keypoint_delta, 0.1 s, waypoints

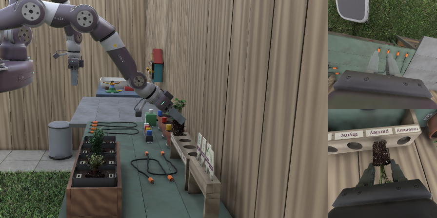R 69 293 1342, 73 65 22, -29 -1 96, 45. L -440 232 1813, 0 100 0, -14 0 99, 24. Base. Camera 495, 1 19 98, 100 -4 0

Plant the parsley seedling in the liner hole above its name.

R431494482499499504502500495 L500500499 B500500500
